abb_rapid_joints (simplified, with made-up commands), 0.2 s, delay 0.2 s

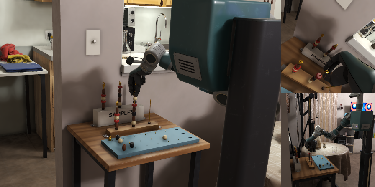R joints 35 21 -37 99 14 -82 38, 606 -72 184, 5 0 -100, 100 1 5, 5, tips 15 38 124, 24 59 126, 6 56 125, -10 41 60, -21 40 54. Torso joints 837. Base. Camera -636 640 574, 83 -49 -26, -50 -86 5
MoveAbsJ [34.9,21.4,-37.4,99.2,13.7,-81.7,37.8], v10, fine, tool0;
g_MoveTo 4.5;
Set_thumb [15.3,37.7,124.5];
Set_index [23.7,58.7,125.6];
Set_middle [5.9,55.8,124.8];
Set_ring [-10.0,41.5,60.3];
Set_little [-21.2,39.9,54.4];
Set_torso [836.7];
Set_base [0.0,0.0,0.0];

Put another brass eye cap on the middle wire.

MoveAbsJ [31.6,22.3,-41.5,102.5,2.3,-77.5,40.4], v100, fine, tool0;
g_MoveTo 0.0;
Set_thumb [15.3,41.7,123.5];
Set_index [23.2,55.5,124.7];
Set_middle [5.9,54.8,124.3];
Set_ring [-10.1,41.5,60.3];
Set_little [-20.8,39.9,54.5];
Set_base [0.0,-0.1,0.0];
